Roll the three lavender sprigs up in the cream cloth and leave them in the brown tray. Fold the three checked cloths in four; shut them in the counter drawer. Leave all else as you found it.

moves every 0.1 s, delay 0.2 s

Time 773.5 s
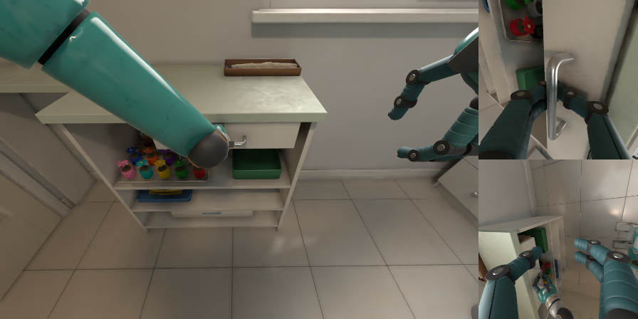C545 R561539304500594534500534406049t500466646i512533647m488533646e628464255 L487584358500558582500418558000t500503643i512496646m488496646e452490284 E500544

L500500498t500496497i500504498m500504498
L500499495t500503500i500497500m500498500
L500499492t500512503i500489502m500490502
L500499492i500490502
L500500494t500514503i500487502m500487502
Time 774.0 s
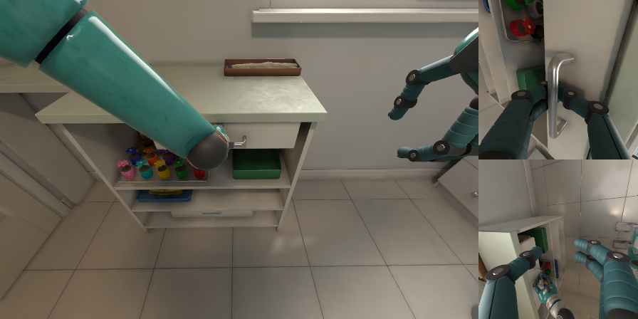C545 R561539304500594534500534406049t500466646i512533647m488533646e628464255 L487584356500557582500418557000t500503642i512497645m488497645e451489284 E500544

L500500496t500506501i500494501m500494501
Lt500508500i500492500m500492500
L499500499t500503500i500497500m500497500
L499499499t500507500i500493499m500493499
Lt500503500i500497499m500497499
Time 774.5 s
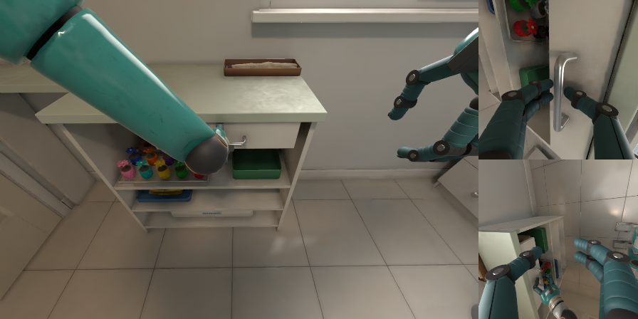C545 R561539304500594534500534406049t500466646i512533647m488533646e628464255 L487584354500557582500418557018t500518645i512483647m488484647e450488284 E500544

L500499498t500507500i500493499m500492499
L500500497t500503500i500497500m500496500
L500498495t500504500i500495500m500495500
L500495492
L500490487i500498500e498486504
